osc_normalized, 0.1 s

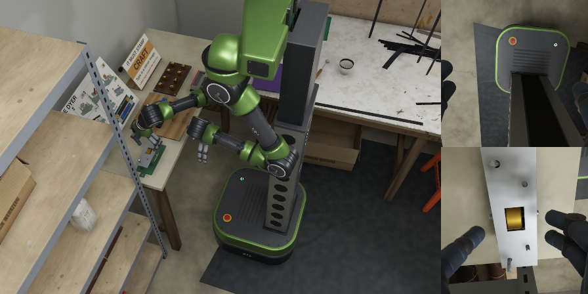R 492 193 886, -2 0 -100, -100 -2 2, 63, tips 0 -40 146, 12 40 147, -12 40 147. L 222 132 902, 0 0 -100, 0 -100 0, 125, tips 0 71 145, 12 -71 147, -12 -70 147. Base. Camera -238 1089 2369, 23 -54 -81, -94 -34 -4

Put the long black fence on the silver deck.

[0.022, -0.127, -0.020, 0.000, 0.000, 0.000, 0.36, 0.000, 0.012, 0.000, 0.000, -0.011, 0.000, 0.000, -0.011, 0.000, 0.000, 0.000, 0.000, 0.000, 0.000, 0.000, -0.97, 0.000, 0.000, 0.000, 0.000, 0.000, 0.000, 0.000, 0.000, 0.000, 0.000, 0.000, 0.000]
